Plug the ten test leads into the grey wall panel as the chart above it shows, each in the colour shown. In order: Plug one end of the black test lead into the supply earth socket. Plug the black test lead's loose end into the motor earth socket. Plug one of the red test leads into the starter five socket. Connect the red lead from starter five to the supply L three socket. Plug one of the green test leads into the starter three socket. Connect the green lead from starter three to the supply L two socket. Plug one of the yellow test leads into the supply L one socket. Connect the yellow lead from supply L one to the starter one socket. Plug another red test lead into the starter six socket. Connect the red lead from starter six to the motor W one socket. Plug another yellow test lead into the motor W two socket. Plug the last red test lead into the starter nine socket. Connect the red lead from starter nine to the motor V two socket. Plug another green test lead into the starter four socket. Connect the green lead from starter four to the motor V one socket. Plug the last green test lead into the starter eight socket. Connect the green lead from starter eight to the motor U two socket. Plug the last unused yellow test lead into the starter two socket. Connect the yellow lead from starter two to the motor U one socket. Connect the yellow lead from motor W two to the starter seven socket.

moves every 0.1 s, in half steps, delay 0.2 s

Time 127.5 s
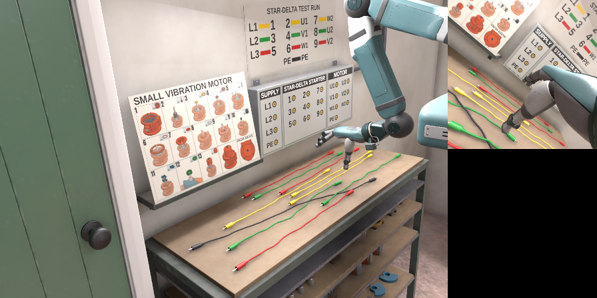C519 R580613531466588533443452567096t515488623i521606624m504606625e596497520

hold
Rm500498500
Ri498500500m500481499
Ri496500500m500456485
Ri495500500m501446462
Rm502460457
Ri498500500m502484470
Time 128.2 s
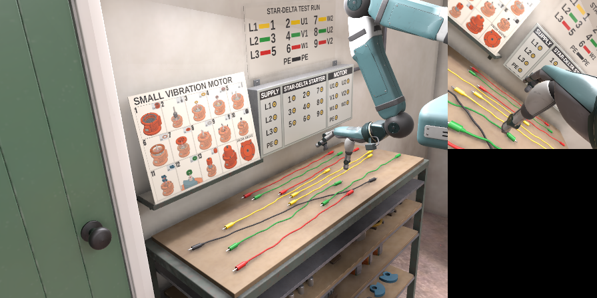C519 R580613531465588533443452567076t515488623i517605624m505552598e596497520

Rm501496488
Rm500499494
Rt500501500i500499500m500500495
R513508506500502494500t500512501i500489501
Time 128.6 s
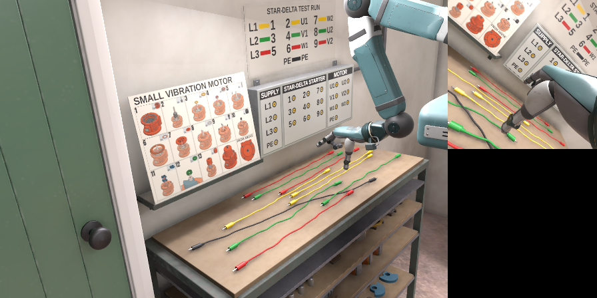C519 R580613531465588533443452567072t515488623i516605624m506544578e596497520

R531520517497506487500t500513501i500487501
R554536529496508476500t500513499i500485495
R574548541494512467500t500511493i500486487
R585556546491512464500t500513485i500487484
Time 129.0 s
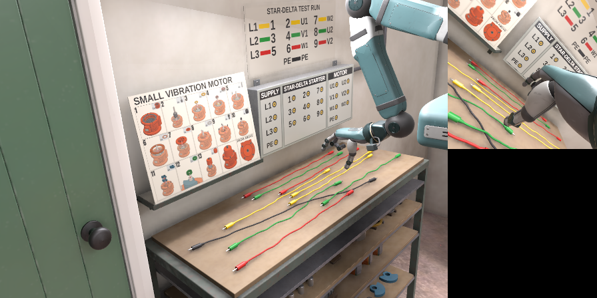C519 R586617534475591533441459569051t515501624i516590624m506544574e600498523

R589558547489512464500t501510485i501490489
R590558550487512465500t501511489i501491495
R590556550484510467500t501511495i501491498
R581550543485508471500t501509498i501494499
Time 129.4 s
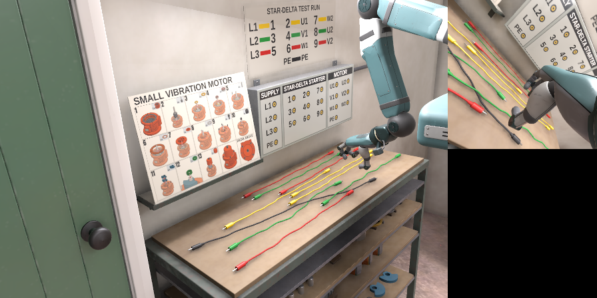C519 R607631545504597525440482578025t516518607i517572608m506544574e613500533

R567540535487506478500t501509500i501495500
R549528526490504485500t500502500i500498499
R535520518492502490500t500505497i502490495m500500498
R522512512t500500499i500498500m500500501
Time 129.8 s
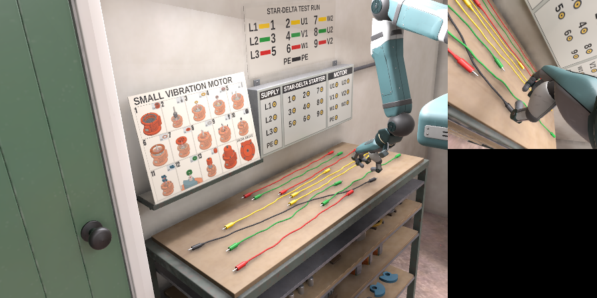C519 R620639551519597516441498581013t517527607i517566607m506544574e624501538

R511504505499500498500t501502501m500500501
Rt501506499i501495500m500500499
Rt502515494i503485493m500500497
R500500500t500499500i500502501m500500501
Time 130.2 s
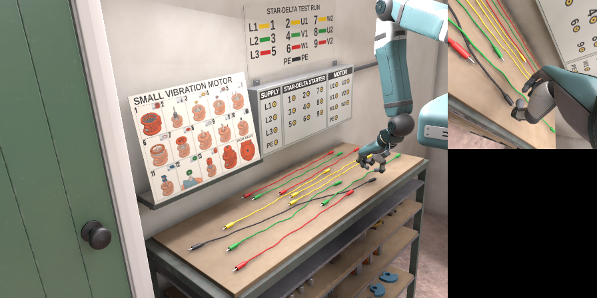C519 R622640552521597515441500581008t518530606i518563607m506544574e626502539

R498516499i498508503m500500502
R498540499
R496548499
R498540499
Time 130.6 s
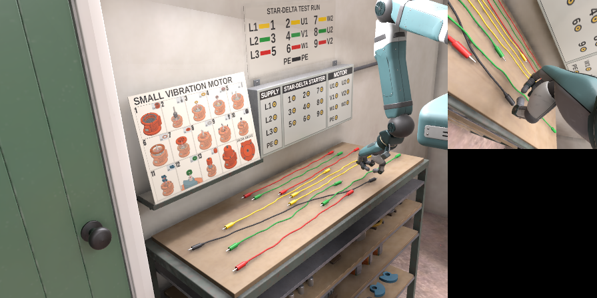C519 R622644552521597515441500581008t518531606i518564607m506544574e626506540

R499522498
R501510498
hold
R500500500
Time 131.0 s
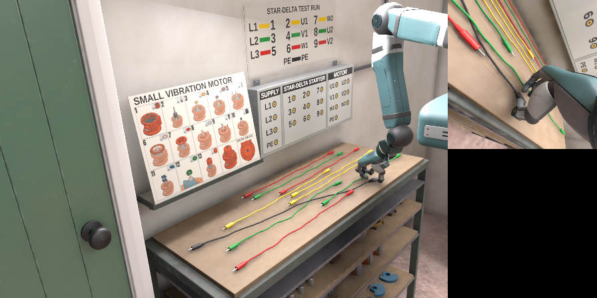C519 R622650552521597515441500581009t518530606i518564607m506544574e625512542

hold
hold
R500502500
R500504500
R500506500
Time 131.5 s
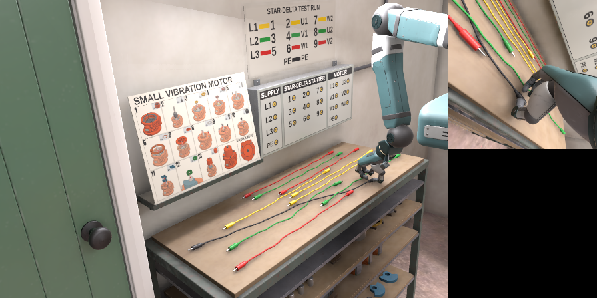C519 R622650552521597515441500581009t518529606i518564607m506544574e625512542

hold
R500504500
R500504500
R500504500
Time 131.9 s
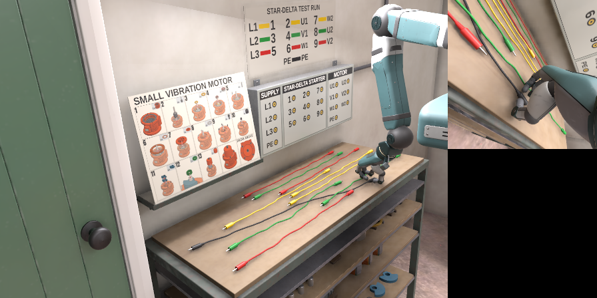C519 R622651552521597515441500581009t518529606i518564607m506544574e625513542

R500506500i500501501
R500500500
Ri500501502
hold
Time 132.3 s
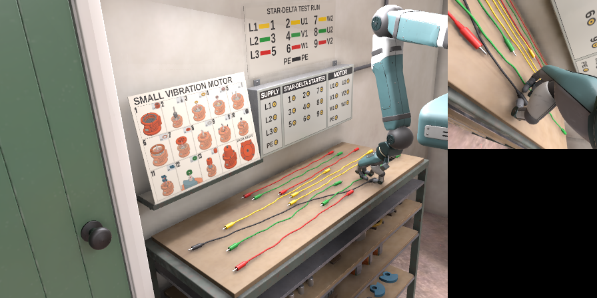C519 R622651552521597515441500581009t518529606i518564607m506544574e625513542

hold
hold
Ri499502501
hold
R502504501
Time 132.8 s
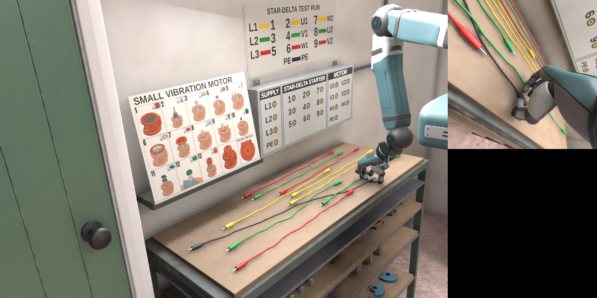C519 R622651552521597515441500581010t518529606i518564607m506544574e625513542

R502506501t500505501i500496501
R502506501
R502506501t500504500
Ri501495501
Rt500502500
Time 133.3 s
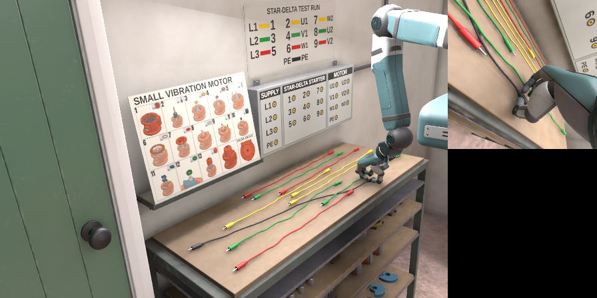C519 R621651552521597516441499581004t518533607i518562607m506544574e625513542

Rt500501500i501495500
Rt500496500i500495500
Rt500496500
Rt500503499i500497499m500500499
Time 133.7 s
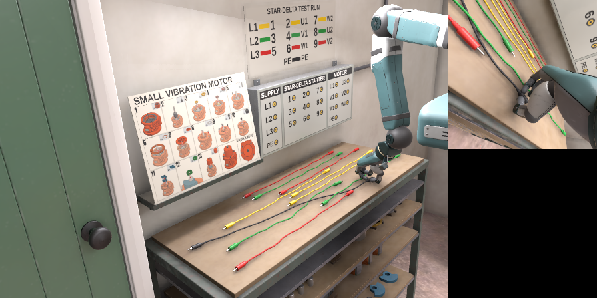C519 R621651553520597516441499581002t518534606i518559607m506544574e625513542

Rt501509496i501494496m500500497
Rt501514493i502490494
Rt501511494i502490495m500500497
Rm500500497
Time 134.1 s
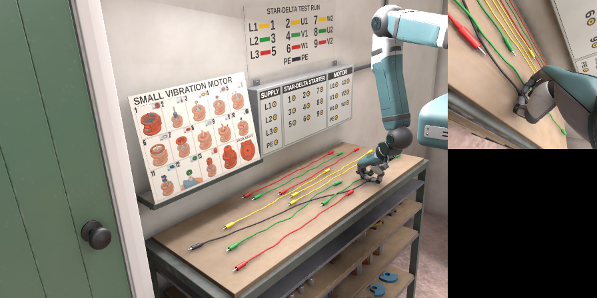C519 R621651553521597516441499581000t518536605i519558606m506544572e625513542

Rm500500497
Ri502489495m500500497
Rt501510495m500500497
hold
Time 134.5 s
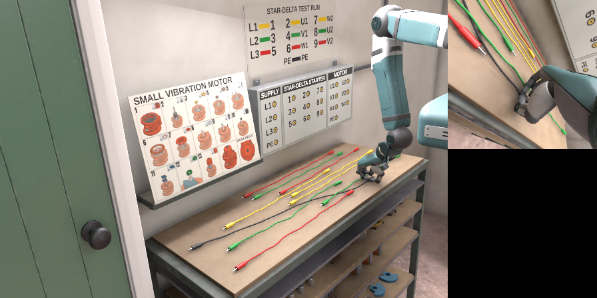C519 R622651552521597516441499581000t518537604i519558606m506544568e625513542

Rm500500497
hold
R503502497
R503494497m500501498
R501478498
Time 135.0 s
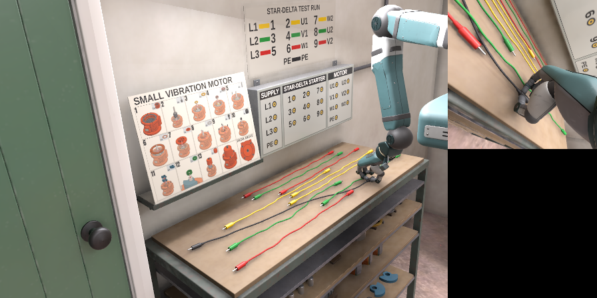C519 R622651552521597516441500581000t518537605i518558607m506544564e625513542

R495450496499496498500t501508497i502491496
R482432489497488495500t501504499i501495498
R456428478498474491500t501503499
R435432465497462487500t501504498
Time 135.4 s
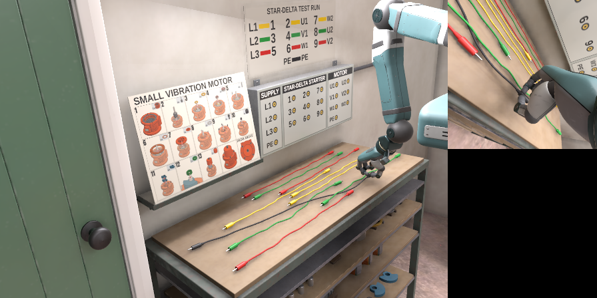C519 R620642551522596515438501578000t518537605i519558607m506545563e624503539

R424438460496456484500
R422442458497454482500t501506497i501494497
R422444458498452485500t501508496i502492496
R422444458500452485500t501509495i502491495
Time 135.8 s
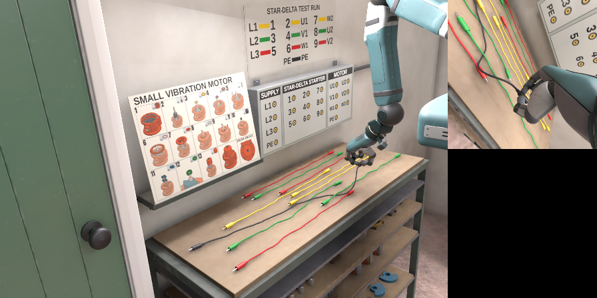C519 R606628544527594521418511556000t518536606i519558607m506545563e614487526

R420444457500454485500t501510495i501490495
R421444455500454485500t501511494i501489494
R421444455500454485500
R421442455500454485500
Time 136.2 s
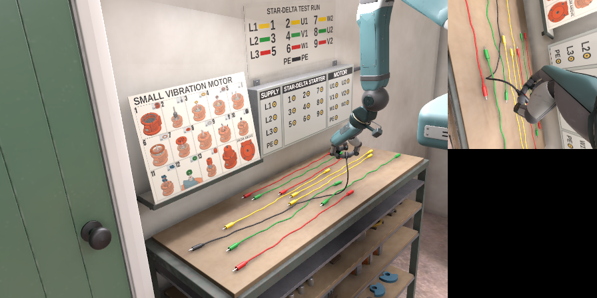C519 R590616536528591531405521525000t518536605i518557607m506545563e608473510

R419442455500454485500
R417442454502452486500
R415440454502452486500
R418442459502454484500
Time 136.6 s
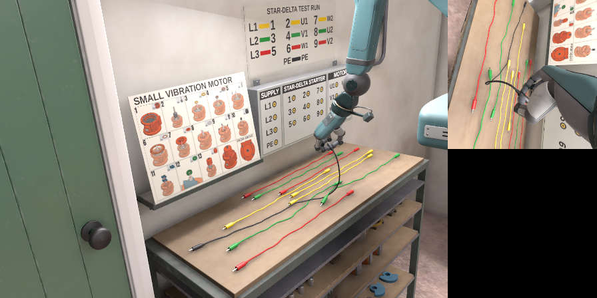C519 R572602526525587543406533488000t517537605i519557608m506545563e608464495

R424454473502456484500
R438476499503458480500t502510495i502490494
R460510541504464478500t502508496i501492495
R483540576504472478500t501509496i500491495
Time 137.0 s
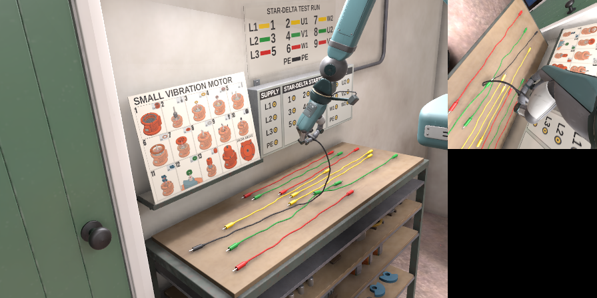C519 R559594523521583551417543464000t518537605i520557608m506545563e608461487

R501556594501480480500t502510495i500490494
R508558598501484482500t502511494
R504554597500486485500
R493548593499488489500
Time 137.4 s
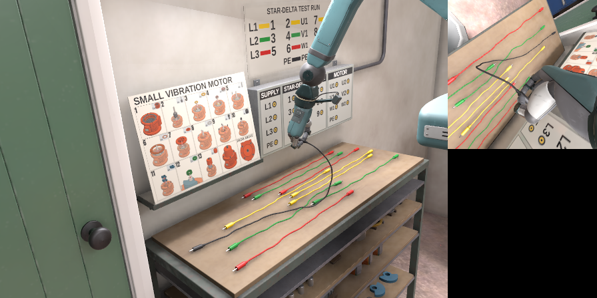C519 R557606543525579556434556451000t518537605i519557608m506545563e600472499

R476536587498492493500
R465524573499496496500
R464514554
R470508540
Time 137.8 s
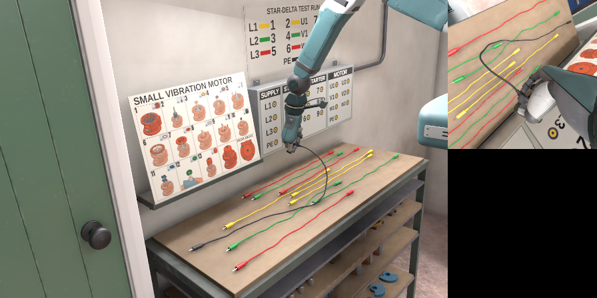C519 R553612559526578557440559447000t518537605i520557608m506545563e596485510

R478504527501502502500
R485502517t502510495
Rt501506497i500494496
R498500501t501504498i500496497
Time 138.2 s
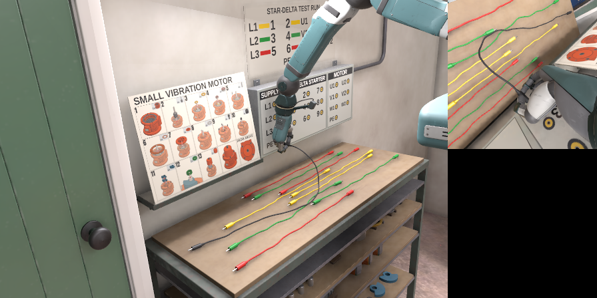C519 R548614565527578557439559448000t518537605i520557608m506545563e594490512

hold
hold
R500500500500498500500i501495498
R496498507499494498500
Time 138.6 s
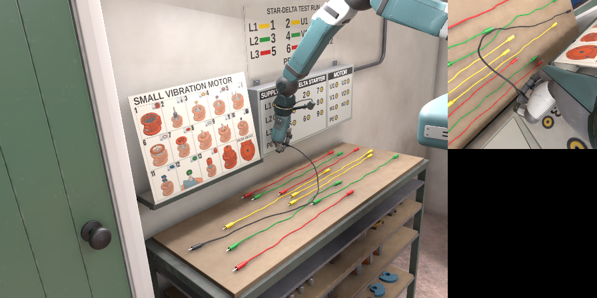C519 R547614565526578557439559448000t518536605i519558607m506545563e594491512

R492500514499492496500
R492504514499494498500
R493508511
R495506505
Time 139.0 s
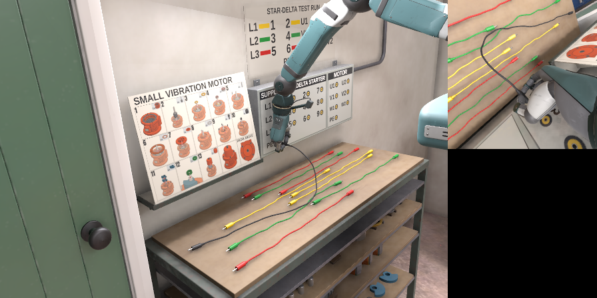C519 R546614567526578558442560445000t518536605i519558607m506545563e593493513

R495502503500500500500
R495500503
R497498503
R495494503505496504500
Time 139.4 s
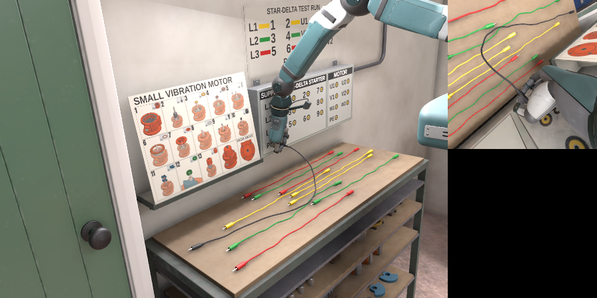C519 R545615568526577558443560445000t519536605i519558608m506545563e592494514

R493490502509492507500t500505498
R494492500507492506500t500506497i501493496
Rt500508497i501492496
Rt500509496i501491495
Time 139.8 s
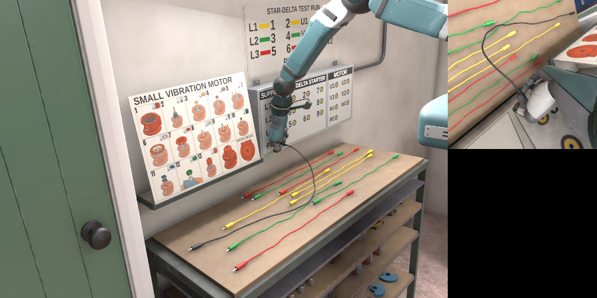C519 R544613568521576562443561445000t519536605i519558607m506545563e593492513

Rt500510495i502490495
Rt500511494i502489494
Rt501519488i503482488m500500501
R496500505t502524484i504478484
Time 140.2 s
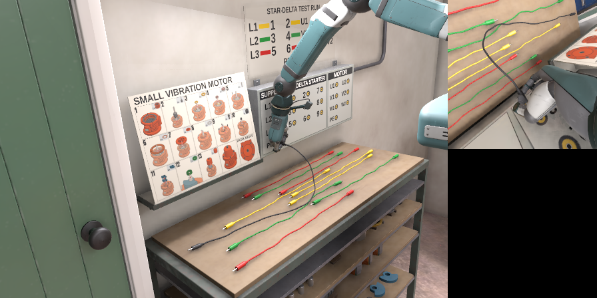C519 R544613568520576562443561445000t519536606i519558608m506545563e593492513

R495500509t502524483i505478483
R492498514t502525482i505477482m500500499
R487496517
R487496517
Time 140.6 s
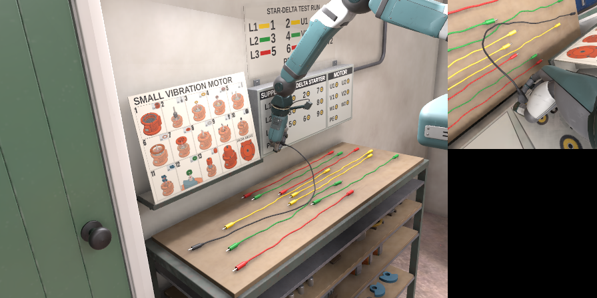C519 R544614569521576562443561444000t519537606i519558608m506545563e593493513

R487494517501502502500
R485494517
R485492517
R488490515
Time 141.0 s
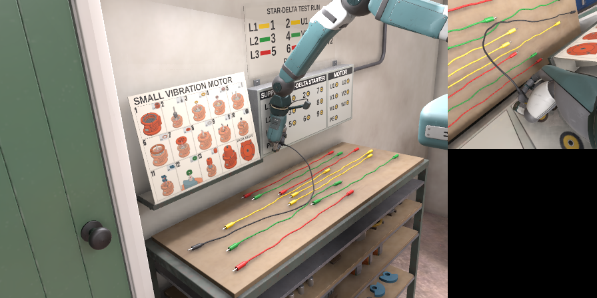C519 R543614570521576561443561445000t520538605i519558608m506545562e592494514

hold
Rt502523484
hold
hold
R496494505t501517489i504482488
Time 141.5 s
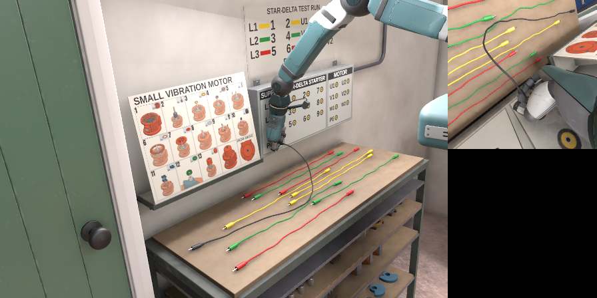C519 R543613571521576562443561445000t520539605i519558608m506545562e592494514

R500496500t500505497i501494497
Rt500499500i500501500
Rt500496500i500503500
Rt501495501i500504500m500500501
Rt499490502i499507499m500499505
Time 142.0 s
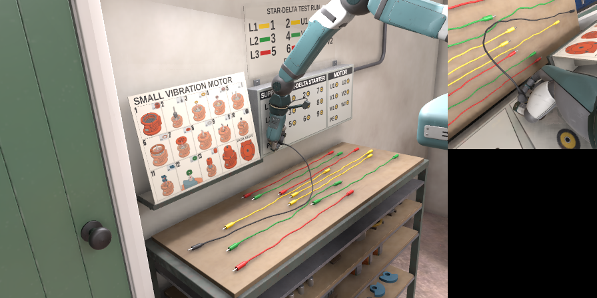C519 R543613571521576562443561445000t520537605i518560608m506545562e593494514

Rt498492502i499507499m500498507
R501500498t498495500i499503500m500498507
R501498496m500500506
R501490488500498500500m500501504
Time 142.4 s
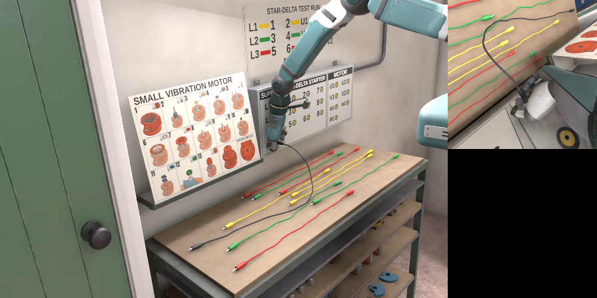C519 R543613571521576562442561445012t518528607i517568607m506543568e593494514

R511482468500496500500i500499500m500501503
R532476438500494500500
R537480413499498502500
R514494398498510508500
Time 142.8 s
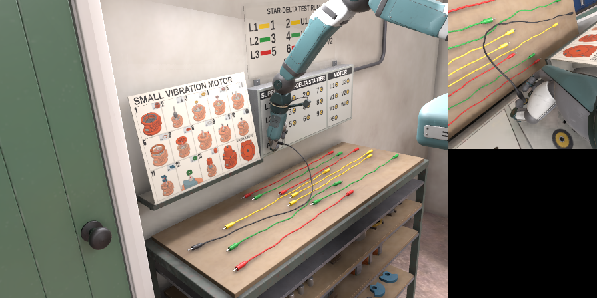C519 R544611566519576562443561444013t518527606i517567608m506544574e594487510

R481510397496524513500t499501500i500499500
R447524407493534519500t500504499i501496498m500500499
R426534413490538522500t500501500i500498500m499500500
R419536418487540523500i500500501m500500501
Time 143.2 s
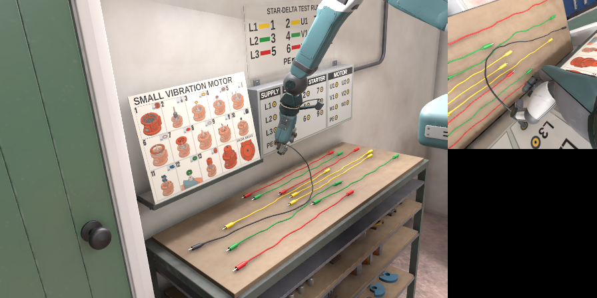C519 R543611544521579558431554452011t517528606i518565607m506544574e592481501

R419534418485542523500m500500501
R420534416485542525500i500501500
R420534416482542526500
R421534418480540526500
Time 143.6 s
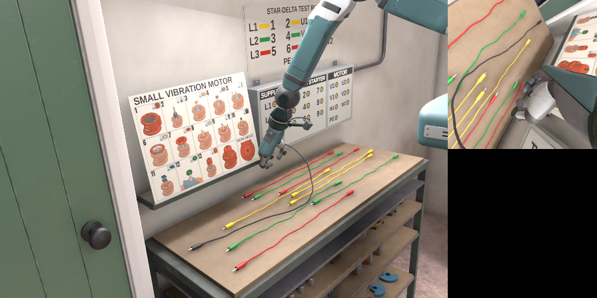C519 R529618529523586545413539469011t518528606i518565608m506544574e583488494

R422532420479540525500
R424534421477540525500
R426534422475538524500
R428532422473538522500
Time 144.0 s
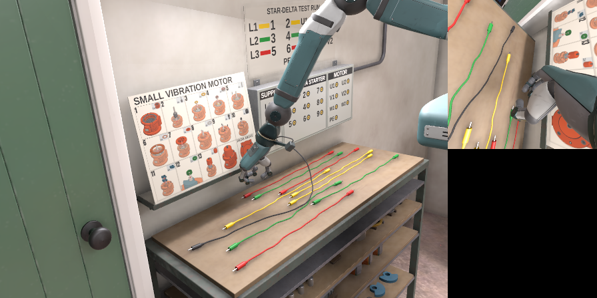C519 R513625511517595526402520492011t518528606i518566608m506544574e576496487

R430532425471536521500
R431532427471536523500
R433532428469536523500
R435530428467534520500
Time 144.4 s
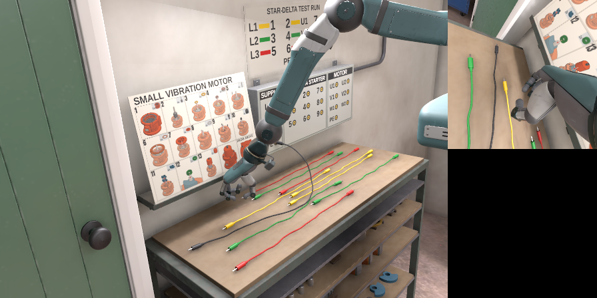C519 R497632495506600503402505517011t518528606i518566608m506544574e570506480

R435530428467534520500
R434528430466534520500
R439524435466530518500
R452518447473524515500
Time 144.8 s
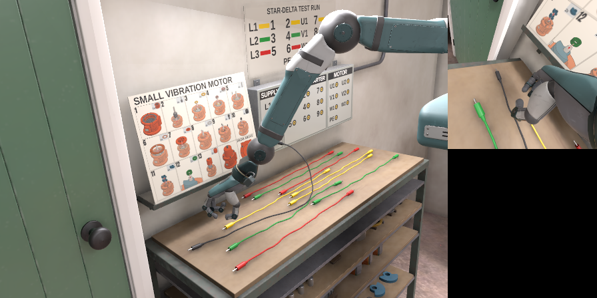C519 R483639479490598480409499541011t518528606i518566608m506544574e566518473

R465512461478518511500
R476508473485512508500
R484506483490508506500
hold
